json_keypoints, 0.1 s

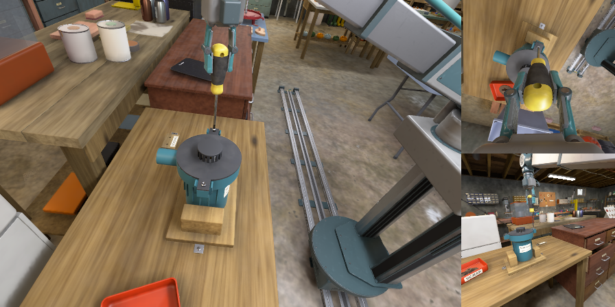R 805 67 407, 0 0 -100, -91 -41 0, 34. Base. Camera 777 561 607, -4 -73 -69, -99 -5 11
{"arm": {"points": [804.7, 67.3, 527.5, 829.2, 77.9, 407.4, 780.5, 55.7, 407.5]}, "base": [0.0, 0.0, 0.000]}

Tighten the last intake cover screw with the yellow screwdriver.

{"arm": {"points": [806.1, 65.6, 524.5, 815.6, 62.7, 404.5, 796.2, 67.6, 404.5]}}
